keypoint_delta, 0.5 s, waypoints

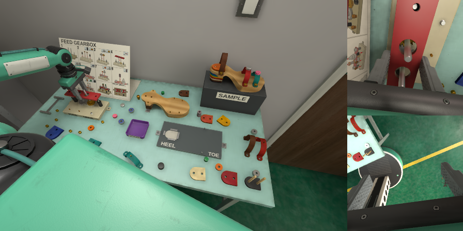R 569 137 130, 0 100 0, 89 0 -46, 110. L -464 564 580, 0 100 0, -22 0 -98, 46. Base. Head 27 52. Camera 659, 0 79 61, 100 0 0

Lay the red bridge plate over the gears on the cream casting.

L500520500501501510497501491 B500500500 E500500
